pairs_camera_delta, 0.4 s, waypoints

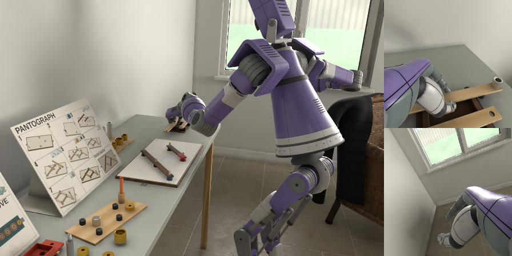R 427 -212 2113, -75 40 53, 47 -25 85, 19, tips 15 23 124, 15 71 126, 7 44 74, -10 40 66. L -89 -31 1960, 9 64 76, 97 11 -22, 7, tips 15 -32 124, 16 -64 125, 6 -44 65, -10 -38 59. Base. Camera 1422, 4 -95 -30

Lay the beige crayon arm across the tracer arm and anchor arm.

R: position x=+0 y=+0 z=+0 grip=-1 thumb thumb_x=+0 thumb_y=+0 thumb_z=+0 index index_x=+0 index_y=+1 index_z=-1 middle middle_x=+0 middle_y=-1 middle_z=-1 ring ring_x=+0 ring_y=+0 ring_z=+0 | L: position x=-3 y=-36 z=-56 rotation rx=+0.2 ry=+0.4 rz=+0.2 grip=-7 thumb thumb_x=+1 thumb_y=-14 thumb_z=-4 index index_x=+2 index_y=+14 index_z=-4 middle middle_x=+0 middle_y=+0 middle_z=+0 ring ring_x=+0 ring_y=+0 ring_z=+0 | base forward=+0 left=+0 turn_left=+0.0
